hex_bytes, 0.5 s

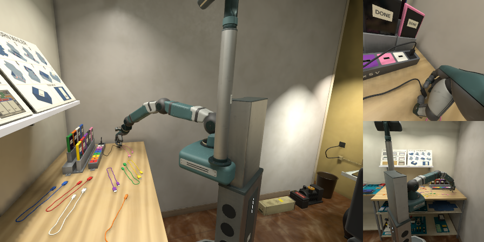R -472 479 1292, -9 98 -16, -65 6 76, 12, tips 18 28 107, 18 66 108, 6 44 74. Base. Camera 501, 1 20 98, 100 -3 0

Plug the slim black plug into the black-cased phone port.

7CD8AB8697CAA3CB04DFA800800800800800800800800800800800800
